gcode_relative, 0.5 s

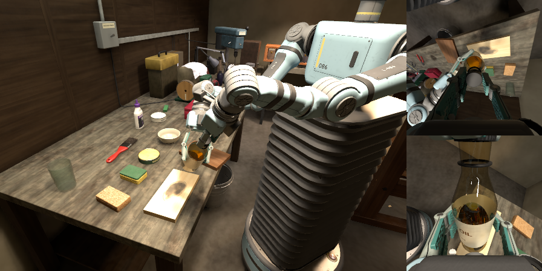R 551 -80 199, 35 51 -78, 92 -31 21, 62. L 549 -13 304, 0 -57 -82, 89 38 -26, 32. Camera 801 452 614, -40 -77 -49, -90 44 3

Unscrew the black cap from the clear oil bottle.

T1 G91 G1 X-1.3 Y-17.1 Z3.6 A-0.9 B-0.7 C-0.7 S52.5
T2 G91 G1 X5.4 Y9.8 Z10.0 A1.0 B-4.0 C-3.3 S0.3
